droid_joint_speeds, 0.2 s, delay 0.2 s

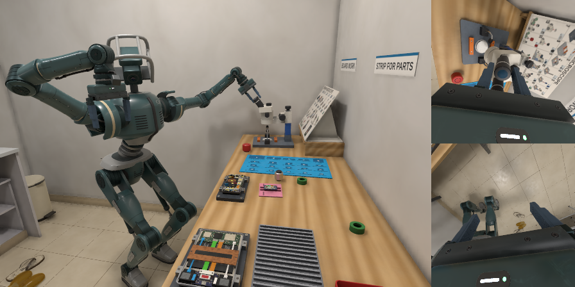R joints -2 126 28 106 -48 100 -150, 336 -343 332, 0 0 -100, 0 -100 0, 110. L joints 133 96 -96 90 -105 91 -76, 395 638 288, 55 25 -80, 73 32 60, 39. Torso joints 261. Base. Camera 1088 -824 484, -55 78 -29, 83 56 -5

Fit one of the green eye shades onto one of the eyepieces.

[0.00, 0.00, 0.00, 0.00, 0.00, 0.00, 0.00, 0.00, 0.02, 0.00, 0.05, 0.02, 0.00, 0.07, 0.00, 0.61, 0.000, 0.000, 0.000, 0.00]
